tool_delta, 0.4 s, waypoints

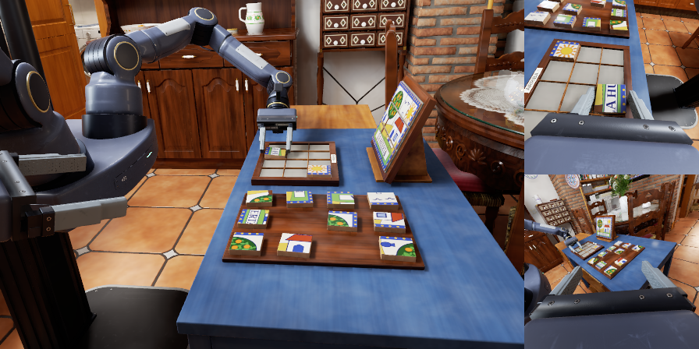R -204 193 419, 72 23 65, 64 14 -76, 110. L 18 400 1055, -10 61 -79, -99 0 13, 62. Base. Camera 435, -2 41 91, 100 5 0

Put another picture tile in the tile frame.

R500499499 L502500498500500500484 B500500500
